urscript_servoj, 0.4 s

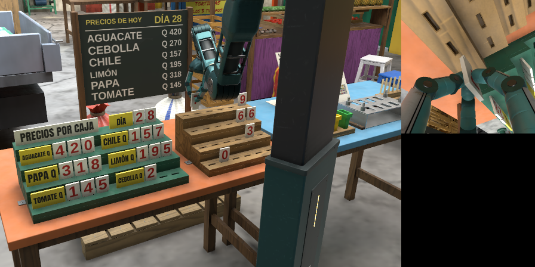R joints 37 18 105 -15 -99 -136, 414 -243 222, 11 23 -97, -12 97 22, 2, tips 0 -7 152, 12 7 153, -6 4 151. Torso joints 827. Base. Camera -473 965 709, 53 -75 -39, -81 -59 2
servoj([0.6457, 0.3118, 1.8365, -0.2678, -1.7201, -2.3742])
rq_move(252)
set_thumb([0.000, -0.007, 0.152])
set_index([0.012, 0.007, 0.153])
set_middle([-0.006, 0.004, 0.151])
set_torso([0.827])
set_base([0.000, 0.000, 0.0000])

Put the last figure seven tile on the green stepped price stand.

servoj([0.4492, 0.1303, 2.0680, -0.3548, -1.8398, -2.2402])
rq_move(247)
set_thumb([0.000, 0.006, 0.144])
set_index([-0.011, -0.006, 0.138])
set_middle([0.012, -0.005, 0.139])
set_base([0.000, 0.000, 0.0001])
